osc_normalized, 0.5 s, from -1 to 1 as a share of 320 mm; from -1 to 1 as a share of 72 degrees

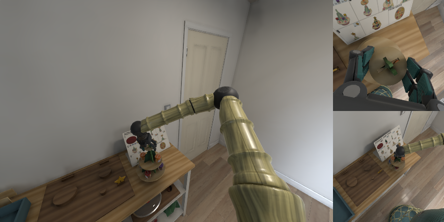R 743 -233 267, 23 -32 -92, -59 -80 13, 72. Camera 132 -45 828, 81 -43 -40, -47 -88 0

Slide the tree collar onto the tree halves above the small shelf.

[0.007, 0.002, -0.037, -0.017, 0.130, 0.000, -0.12]
